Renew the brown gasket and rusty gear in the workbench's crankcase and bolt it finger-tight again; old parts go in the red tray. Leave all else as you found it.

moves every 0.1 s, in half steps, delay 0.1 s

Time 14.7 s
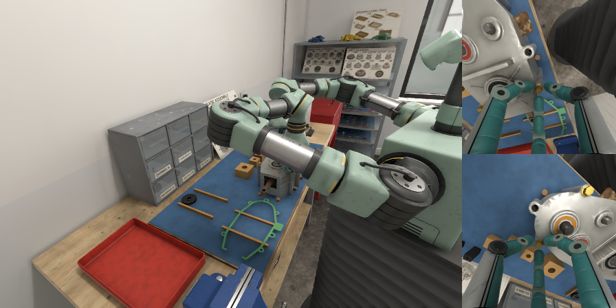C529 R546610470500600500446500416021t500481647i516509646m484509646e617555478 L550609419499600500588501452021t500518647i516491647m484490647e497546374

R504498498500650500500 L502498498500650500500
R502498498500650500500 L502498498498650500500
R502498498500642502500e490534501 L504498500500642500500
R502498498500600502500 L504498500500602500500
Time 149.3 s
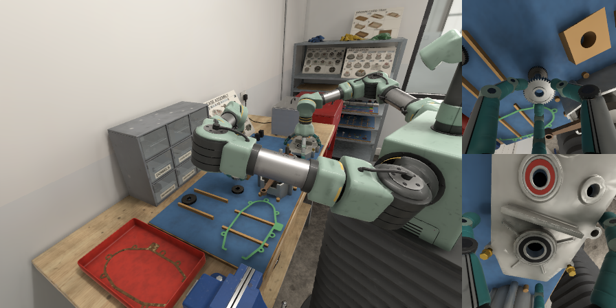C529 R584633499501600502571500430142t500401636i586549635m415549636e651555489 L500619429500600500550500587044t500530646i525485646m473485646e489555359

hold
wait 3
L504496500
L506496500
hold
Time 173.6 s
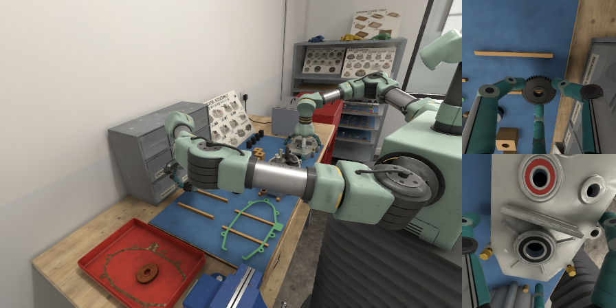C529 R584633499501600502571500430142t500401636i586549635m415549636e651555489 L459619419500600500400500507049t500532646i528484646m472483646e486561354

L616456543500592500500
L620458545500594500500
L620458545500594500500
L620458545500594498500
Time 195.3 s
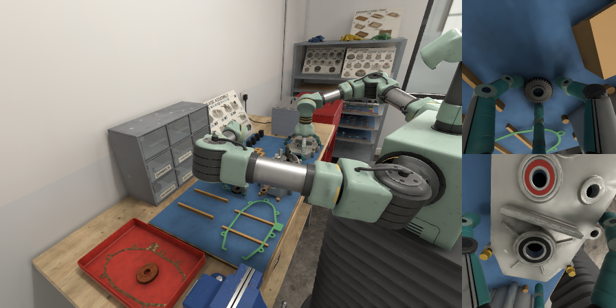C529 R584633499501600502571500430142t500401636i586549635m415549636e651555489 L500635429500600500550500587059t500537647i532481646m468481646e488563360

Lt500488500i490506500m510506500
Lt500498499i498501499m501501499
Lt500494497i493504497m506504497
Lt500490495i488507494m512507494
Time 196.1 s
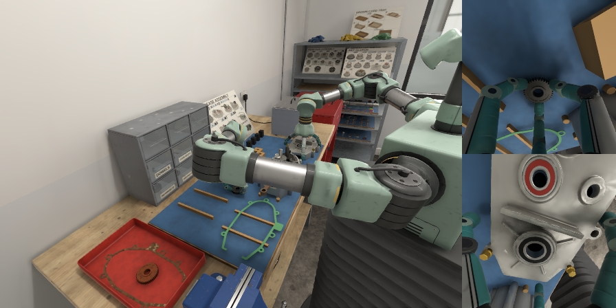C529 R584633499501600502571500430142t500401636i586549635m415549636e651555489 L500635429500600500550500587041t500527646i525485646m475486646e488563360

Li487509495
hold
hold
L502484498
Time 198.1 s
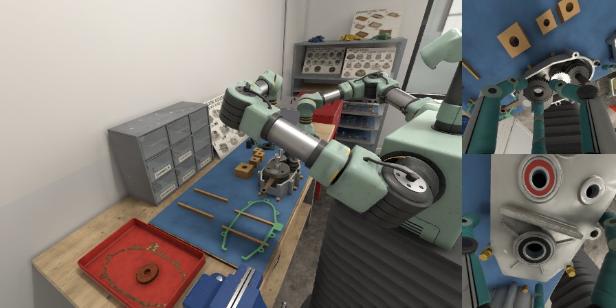C529 R584633500501600502571500430142t500401636i586549635m415549636e651555489 L534598450500600500550500587041t500527646i526486646m475485646e507540385

L600498546
L578498533
L553498521
L527498510
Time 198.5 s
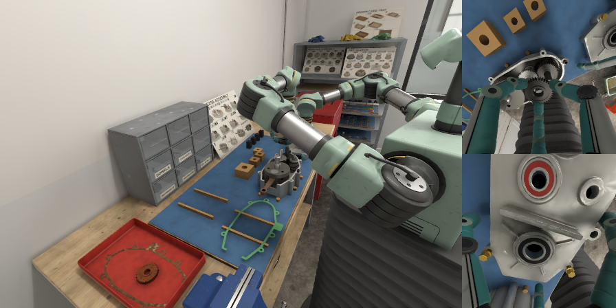C529 R585634500501600501571500430142t500401636i586549635m415549636e651555489 L553598459500600500550500587041t500527646i526486646m475485646e519539398

hold
hold
hold
hold
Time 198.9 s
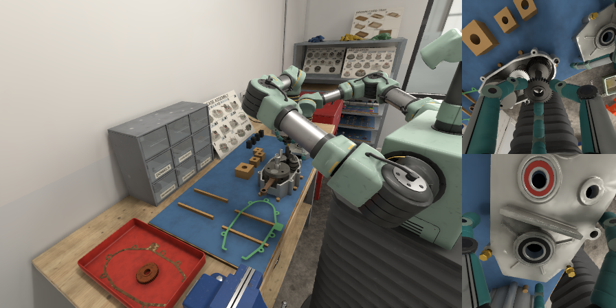C529 R584633500501600501571500430142t500401636i586549635m415549636e651555489 L555598461500600500550500587041t500527646i526486646m475485646e520539399

hold
hold
L498498494
Li486508494m512507495
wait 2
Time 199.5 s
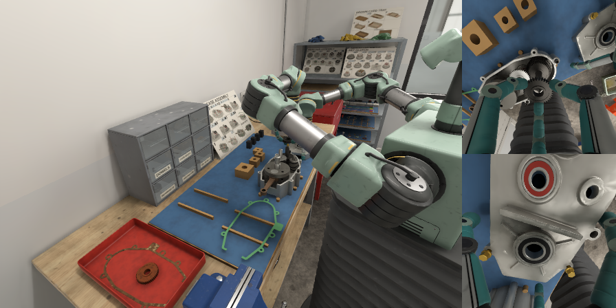C529 R584634500501600501571500430142t500401636i586549635m415549636e651555489 L555598460500600500550500587041t500527646i526486646m475485646e520540399

hold
L500506496
L500514498
L498526498
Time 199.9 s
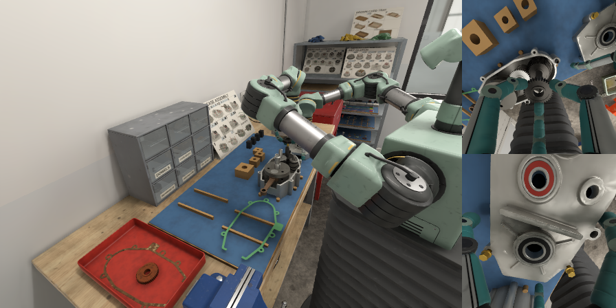C529 R584633500501600501571500430142t500401636i586549635m415549636e651555489 L555599460500600500550500587041t500528646i525485646m475486646e519540399

L498530500
L498530498
L500528496
L500530496m513505495
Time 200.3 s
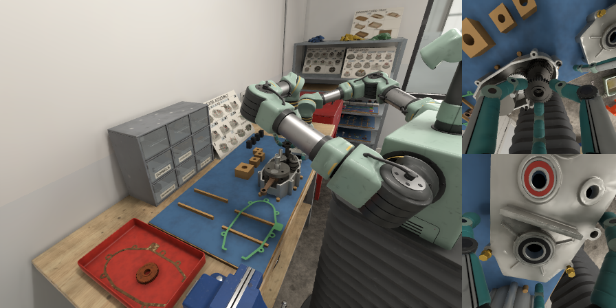C529 R584634500501600501571500430142t500401636i586549635m415549636e651555489 L555604461500600500550500587041t500528646i525485646m475486646e519543400

L500532496
L500538496
L498538496
L498534498
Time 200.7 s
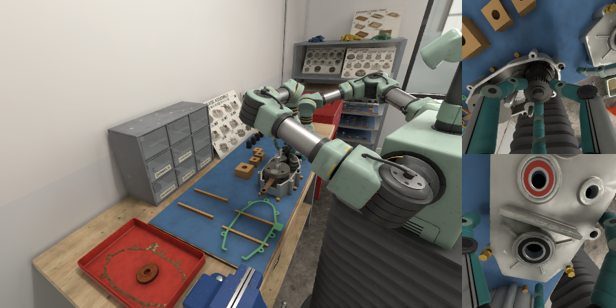C529 R585633500501600501571500430142t500401636i586549635m415549636e651555489 L555610461500600500550500586041t500528646i525486646m475485646e518547400

L498526496
L500514496
hold
hold
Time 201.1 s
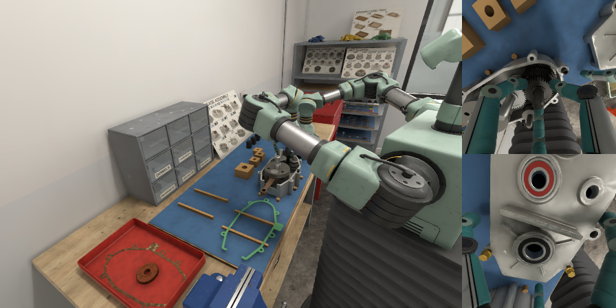C529 R584633500501600501571500430142t500401636i586549635m415549636e651555489 L555615461500600500550500587041t500528646i525486646m475485646e517550401

hold
L498498496t500495498i493504497m507503498
Lt500499500i499500500m501500500
Lt500502500i501499500m499499500
Lt500503500i502499500m498499500
Lt500503500i503498500m497498500
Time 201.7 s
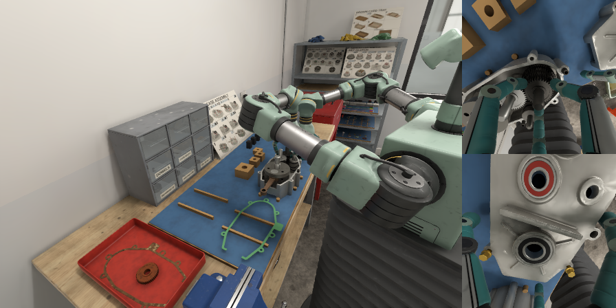C529 R584633500501600501571500430142t500401636i586549635m415549636e651555489 L555615461500600500550500586045t500530647i527485646m473485646e517550401

Lt500503500
Lt500503500i502499500m499499500
Lm499500500
Lm499500500
hold
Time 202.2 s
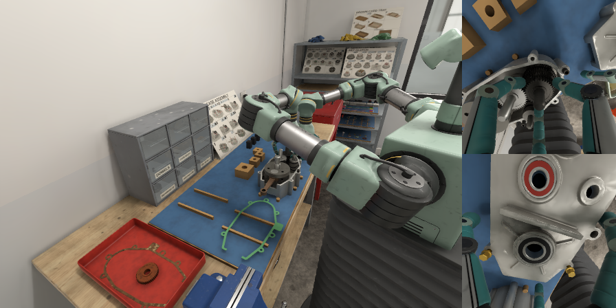C529 R584634500501600501571500430142t500401636i586549635m415549636e651555489 L555615461500600500550500587052t500534647i529483646m471483646e517550401

hold
R500488496 L500488496
R500476496 L500474496
R500456496 L500450498
R500440496 L500432496
R500428496498500502500 L500420496
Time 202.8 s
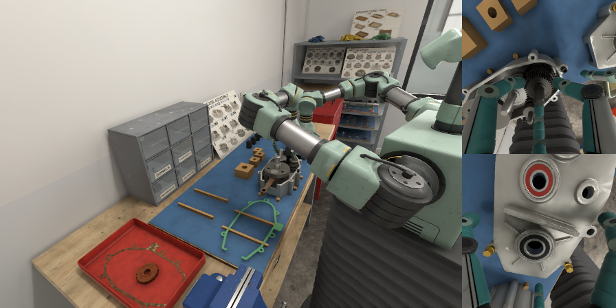C529 R584631500501600502571500430142t500401636i586549635m415549636e652553489 L555612461500600500550500587052t500534647i529483646m470483646e517548401

R500422498 L500420496
R500422498 L500434496
R502428498 L500452498
R500442496 L500472496
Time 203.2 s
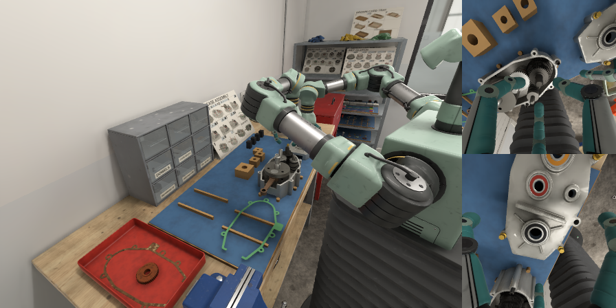C529 R585617500500600501571501430142t500401636i586549635m415549636e653545487 L555598460500600500550500587052t500534647i529483646m470483646e520539399

R500458496500500500500
R500476496
hold
hold
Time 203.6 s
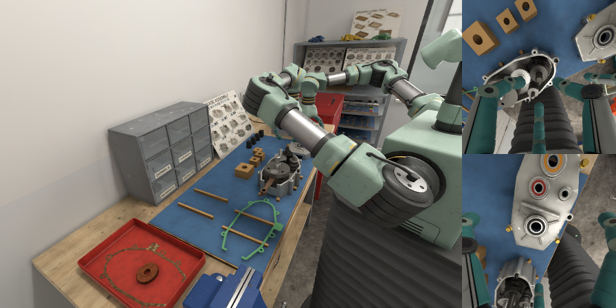C529 R585610500500600500571500430142t500401636i586549635m415549636e654542486 L555596460500600500550500586052t500534647i529483646m470483646e520538399

hold
Lt500495501i497502500m504502500
hold
R498496496 Lt500495501
Lt500495501
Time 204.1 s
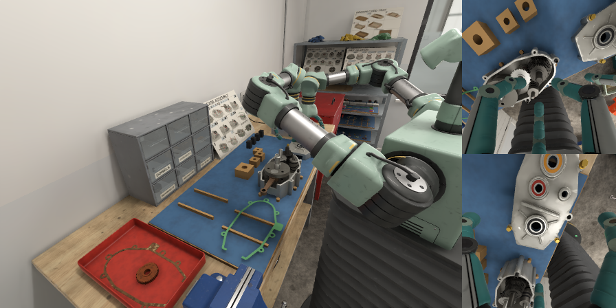C529 R585610500500600500571500430142t500401636i586549635m415549636e654542486 L555596460500600500550500587047t500531647i527484646m473484646e520538399

Lt500495500
Lt500494500
Lt500493499
Lt500493499
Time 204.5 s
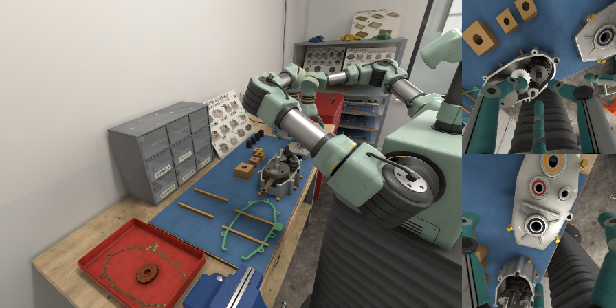C529 R584610500500600500571500430142t500401636i586549635m415549636e653542486 L555596460500600500550500587040t500524648i526485646m474485646e520538399

Lt500493499
Lt500493498
Lt500493498
Lt500492498
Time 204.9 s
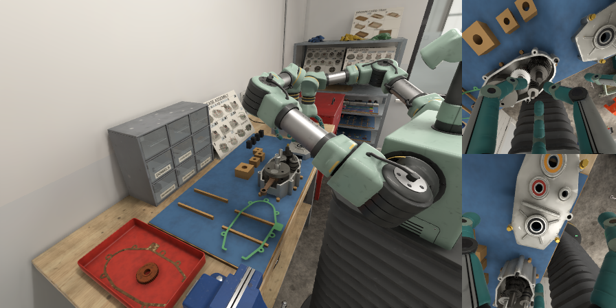C529 R584610500500600500571500430142t500401636i586549635m415549636e653542486 L555596460500600500550500587035t500516647i526485646m474485646e520538399

Lt500493498
Lt500493498
Lt500493497 B499495507
Lt500493497 B497486519
